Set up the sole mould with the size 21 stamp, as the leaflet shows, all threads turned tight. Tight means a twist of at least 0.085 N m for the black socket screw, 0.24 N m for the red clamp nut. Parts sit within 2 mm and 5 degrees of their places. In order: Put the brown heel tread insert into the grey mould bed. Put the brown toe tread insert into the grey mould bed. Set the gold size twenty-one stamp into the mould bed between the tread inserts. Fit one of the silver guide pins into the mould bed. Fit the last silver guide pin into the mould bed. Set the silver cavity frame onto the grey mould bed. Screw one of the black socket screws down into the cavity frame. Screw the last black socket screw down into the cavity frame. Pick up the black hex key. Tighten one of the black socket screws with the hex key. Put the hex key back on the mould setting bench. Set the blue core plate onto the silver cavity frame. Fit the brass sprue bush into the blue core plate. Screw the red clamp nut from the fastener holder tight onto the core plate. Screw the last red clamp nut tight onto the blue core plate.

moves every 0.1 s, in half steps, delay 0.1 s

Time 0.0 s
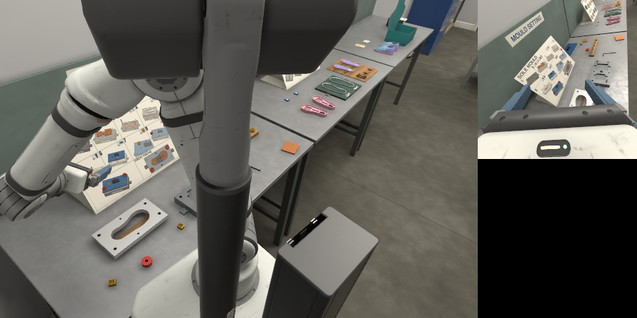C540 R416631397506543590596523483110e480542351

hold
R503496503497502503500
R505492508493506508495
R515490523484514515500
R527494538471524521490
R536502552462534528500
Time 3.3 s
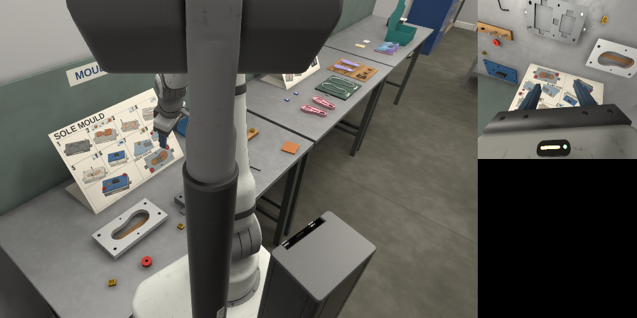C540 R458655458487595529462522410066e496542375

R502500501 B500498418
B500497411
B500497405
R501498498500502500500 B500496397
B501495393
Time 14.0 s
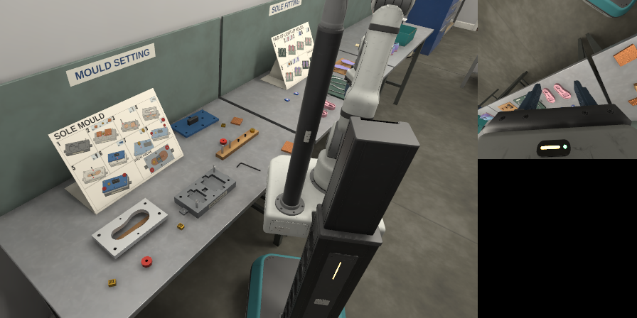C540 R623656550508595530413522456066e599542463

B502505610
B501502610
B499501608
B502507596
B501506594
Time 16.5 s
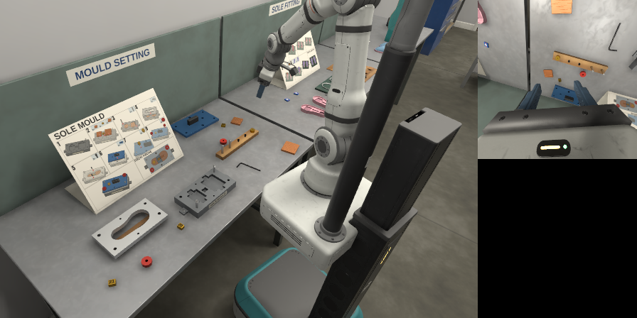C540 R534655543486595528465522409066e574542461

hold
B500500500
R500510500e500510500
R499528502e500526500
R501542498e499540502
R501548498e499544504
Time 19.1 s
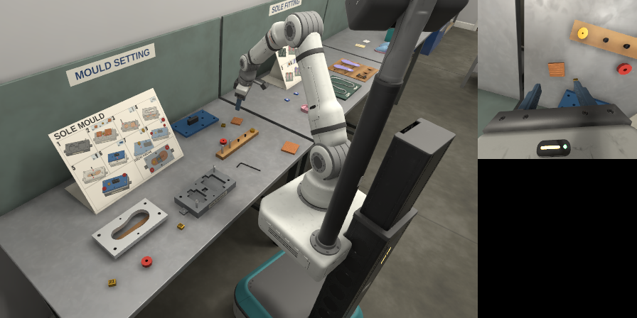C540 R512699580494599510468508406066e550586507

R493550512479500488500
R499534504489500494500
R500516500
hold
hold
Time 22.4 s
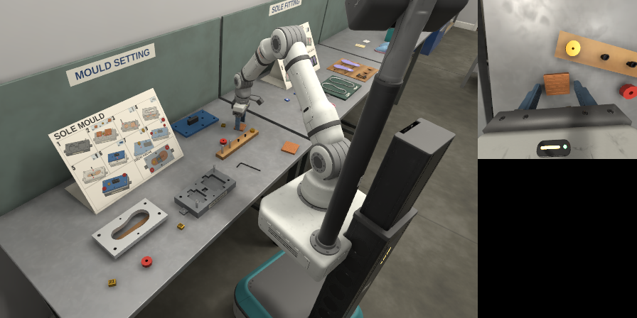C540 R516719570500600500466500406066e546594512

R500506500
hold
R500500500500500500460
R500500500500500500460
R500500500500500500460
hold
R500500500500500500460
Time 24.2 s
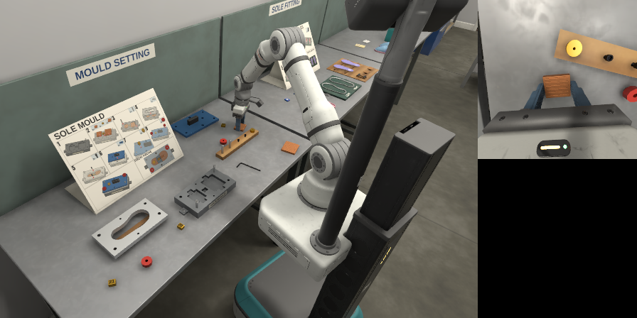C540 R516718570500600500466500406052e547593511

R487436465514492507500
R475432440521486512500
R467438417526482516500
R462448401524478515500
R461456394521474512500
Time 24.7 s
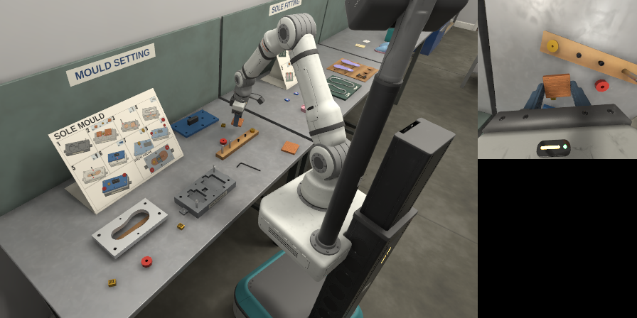C540 R510703555489598517477514404052e550574491

R461466392515472510500
R461470387511470506500
R461474385504470501500
R460478383500468500500
R461484381500466500500
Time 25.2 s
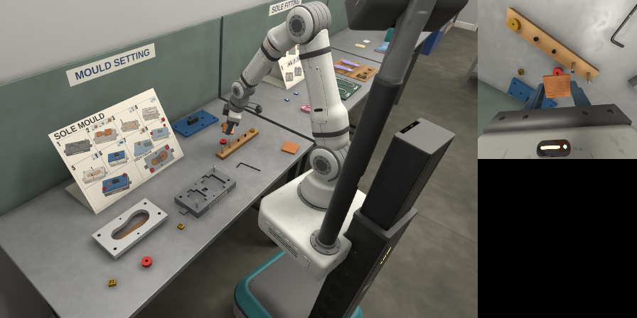C540 R500694526478595523502524403052e552564471

R461486381501464498500
R461488381499464497500
R459490380499462497500
R460492378500462496500
R462496377498460493500
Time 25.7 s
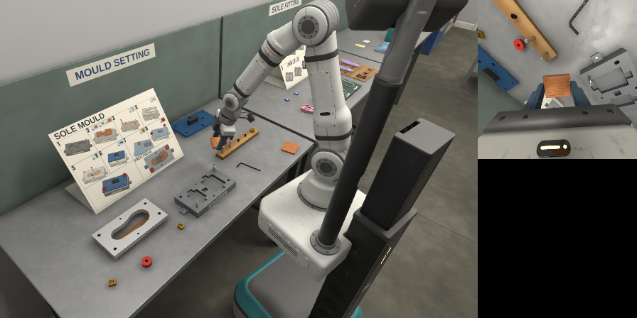C540 R489691494473595515534524409052e553560457

R462500379495460490500
R464502380493460485500
R465508381493460478500
R470514384493462472500
R475520401494468470500
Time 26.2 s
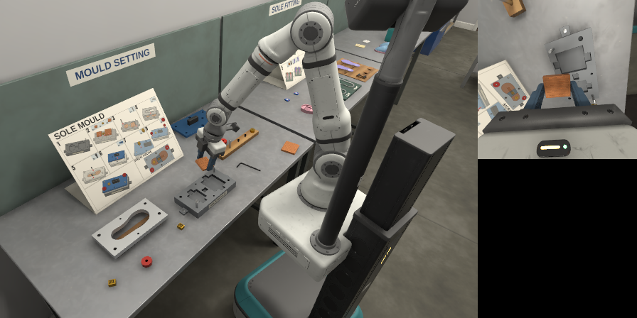C540 R480693462484599504567514427052e545562448

R480524422495474475500
R488524453497484484500
R494522476499492491500
R498512493
hold
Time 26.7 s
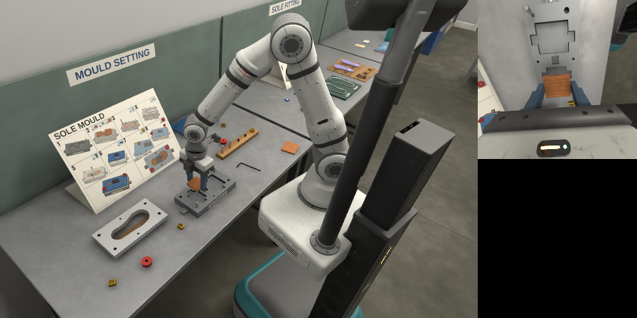C540 R477699448500600500579500439052e535567444

hold
R500498500
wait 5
R500508500
R501518503
R500530504
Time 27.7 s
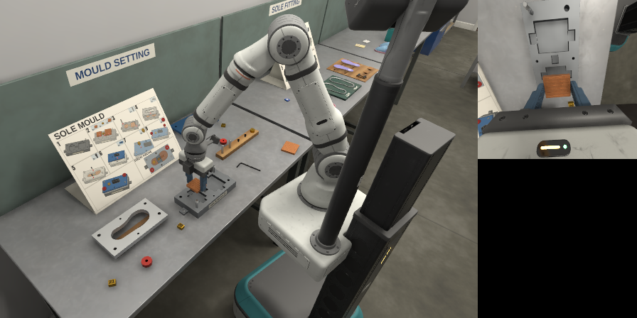C540 R477701448500600500579500439052e533568445

R500536504500502500500
R501532503
R502524501
R500510500
R500502500
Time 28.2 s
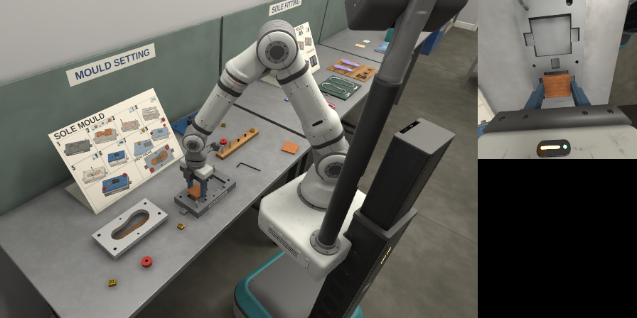C540 R477708449500600500578500438052e528571445

hold
hold
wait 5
R500506500
R500514500
R498516499
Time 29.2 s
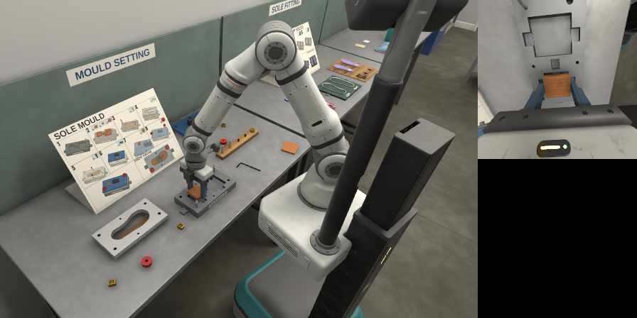C540 R477710449500600500578500438052e526572445

R500512500
R500510500
R500508500
R500504500
hold
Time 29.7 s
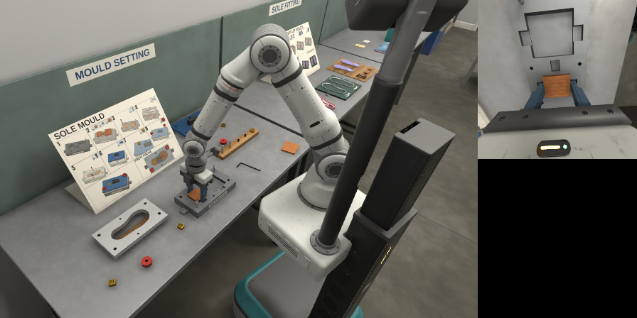C540 R477713449500600500578500438052e524574445

hold
hold
R500504500
R500508500
R500510500
R500508500
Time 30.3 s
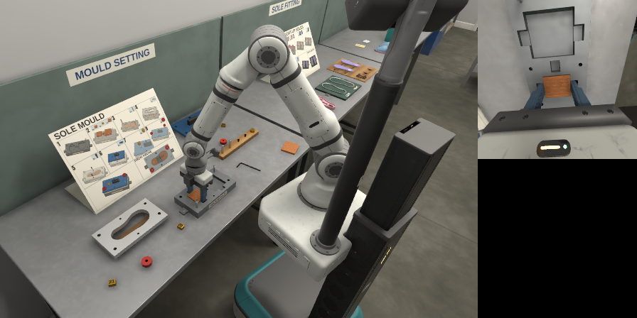C540 R477714449500600500578500438052e523575446

hold
R500502500
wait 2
R500504500500502500510
R500504500500502500505
R500502500500500500500
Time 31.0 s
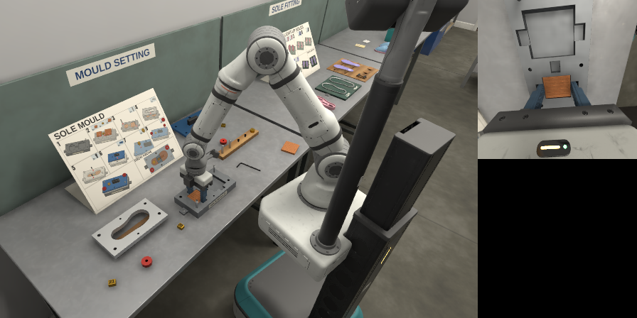C540 R477715449500600500578500437057e522575446

hold
R500496500
R500484500
R506466507499502502500
R517450517500504506500
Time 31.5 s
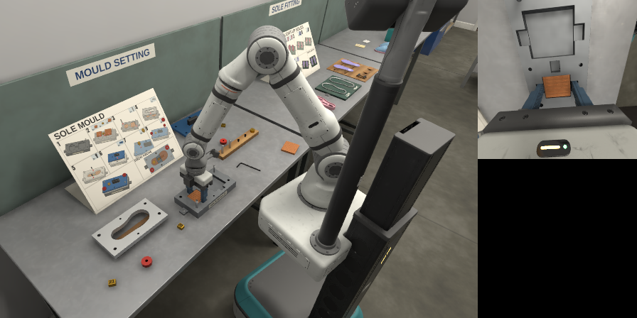C540 R477713449500600500578500438057e525573446

R536444535502510511503
R558450556504518518500
R574460572504524518508
R583468580503528516500
R589476582500530504514
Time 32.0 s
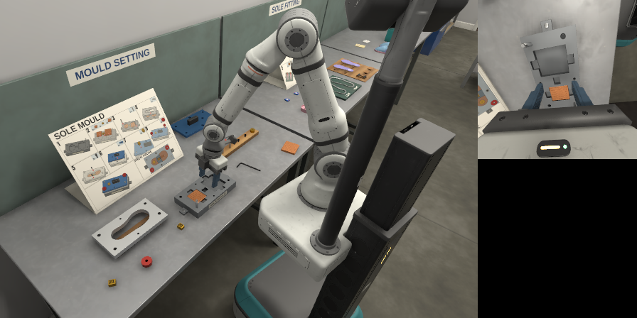C540 R490700462487599503567511427057e547561451

R595484582497532490500
R598488581494536481505
R598492581491540478500
R598494581492542482504
R595498582495544490500
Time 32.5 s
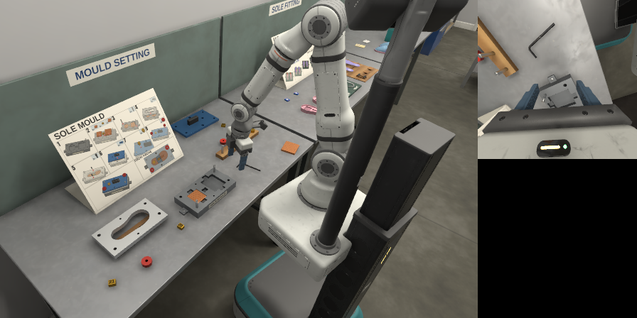C540 R518696485498600500537501407079e560559458

R595500584500544496504
R595502584501546498500
R595504584501546498500
R593508583501546498500
R592512585504544500500
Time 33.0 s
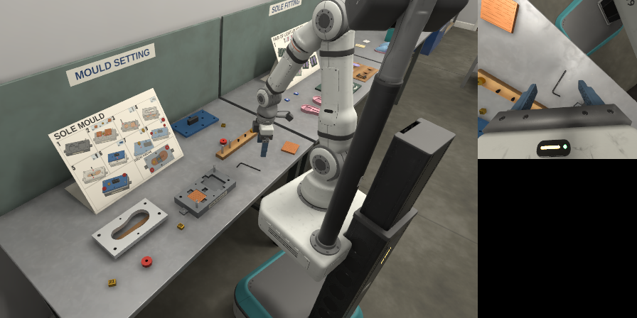C540 R541697505499600499501499400083e568559466

R592516585508542501500
R592522585508540501503
R590528585506538500500
R583536576501532498500
R568542559494524498500
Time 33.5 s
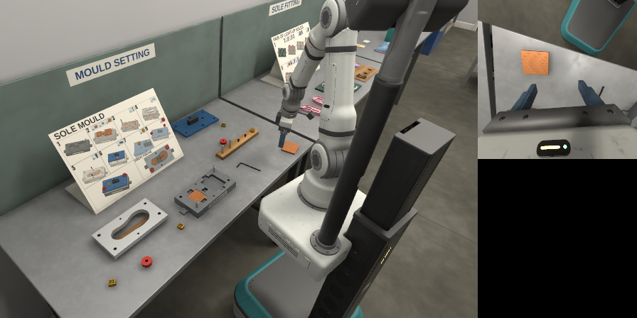C540 R564702526498600504465503407086e576563482

R547542539492516497500
R526536522494508498500
R510524508
hold
hold
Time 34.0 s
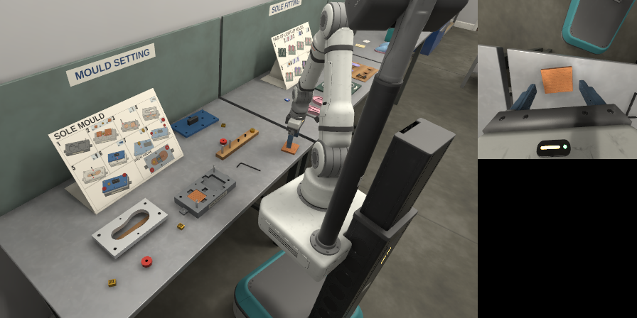C540 R573711533499600500456500410086e578569493

hold
hold
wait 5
R497508501
R497518501
R497530501
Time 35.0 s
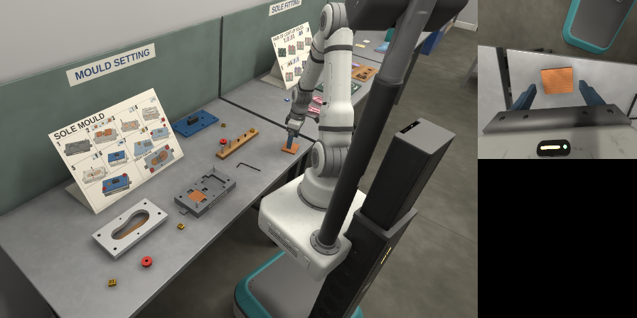C540 R573712534500600500456500410086e577570494

R497534501
R498528499
R498518499
hold
R500502500
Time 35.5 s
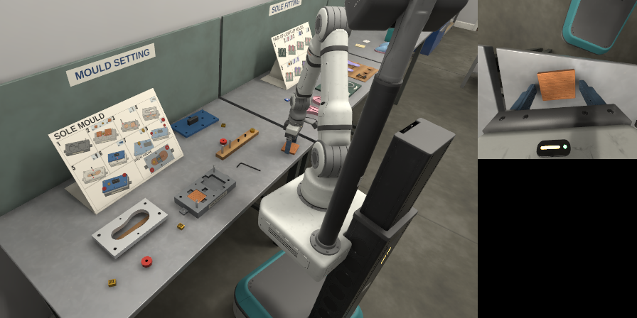C540 R572719534500600500456500410086e576573500

R500500500500498500460
R500500500500498500460
R500500500500500500460
R500500500500500500460
R500500500500500500460
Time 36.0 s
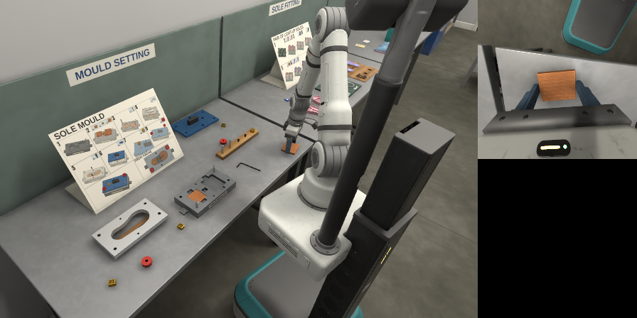C540 R572719534500600500456500410072e576574500

R500500500500500500490
R500500500500500500490
R500500500500500500490
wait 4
R500486500
R497472497
R485450488504494500500
R469432476508486501500
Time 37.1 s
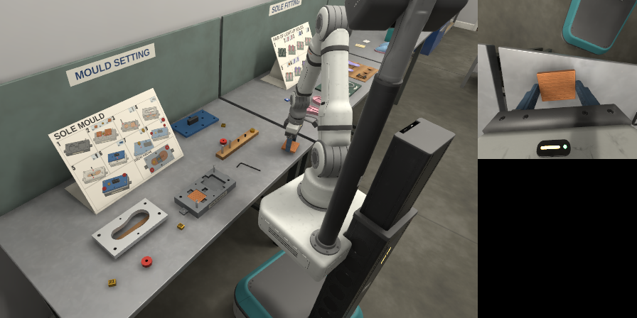C540 R570712532500600502459502409072e576570495

R445428458510478502500
R426434441508468501500
R413446429502462501500
R409456424496458500500
R407466423492454497500
